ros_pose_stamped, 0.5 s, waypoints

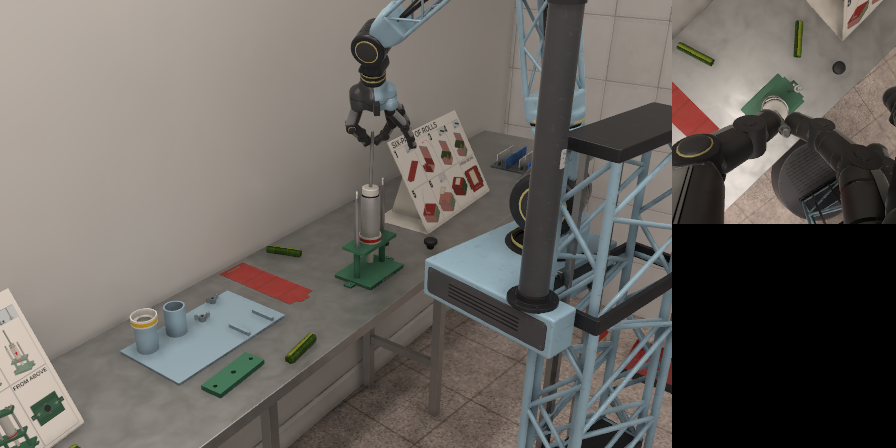R 592 -6 1164, 28 -26 -92, -55 -83 6, 2, tips 0 -15 175, 30 94 176, 0 11 177, -30 95 176. Base. Camera -696 1162 1729, 70 -57 -42, -64 -77 -1
pose: {position: {x: 0.5916, y: -0.0056, z: 1.1638}, orientation: {x: 0.940, y: -0.279, z: 0.176, w: 0.084}}
gripper: {position: 0.0021}
thumb: {thumb_x: 0.0000, thumb_y: -0.0148, thumb_z: 0.1751}
index: {index_x: 0.0303, index_y: 0.0944, index_z: 0.1760}
middle: {middle_x: 0.0000, middle_y: 0.0106, middle_z: 0.1774}
ring: {ring_x: -0.0303, ring_y: 0.0950, ring_z: 0.1762}
base: {forward: 0.0000, left: 0.0000, turn_left: 0.000}

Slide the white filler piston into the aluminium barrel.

pose: {position: {x: 0.5921, y: -0.0054, z: 1.1547}, orientation: {x: 0.940, y: -0.278, z: 0.177, w: 0.084}}
gripper: {position: 0.0000}
thumb: {thumb_x: 0.0000, thumb_y: 0.0063, thumb_z: 0.1650}
index: {index_x: 0.0303, index_y: 0.0950, index_z: 0.1761}
middle: {middle_x: 0.0000, middle_y: -0.0234, middle_z: 0.1575}
ring: {ring_x: -0.0303, ring_y: 0.0948, ring_z: 0.1763}
base: {forward: -0.0002, left: 0.0000, turn_left: 0.000}
